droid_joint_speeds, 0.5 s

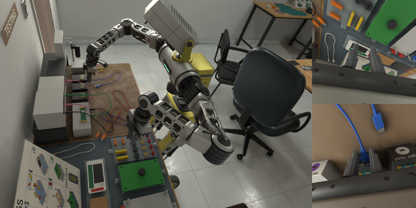R joints 88 61 -103 99 -101 68 -138, 480 -317 34, 18 -1 -98, 2 100 0, 24. L joints 117 78 -103 134 -91 90 -111, 354 299 185, 25 7 -97, -25 97 0, 26. Torso joints 370. Base. Camera 523 797 902, -32 -65 -69, -94 30 15

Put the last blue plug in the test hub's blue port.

[0.09, 0.09, 0.05, 0.13, 0.04, 0.10, -0.03, 0.75, 0.00, 0.00, 0.00, 0.00, 0.00, 0.00, 0.00, 0.76, 0.000, 0.000, 0.000, 0.000]
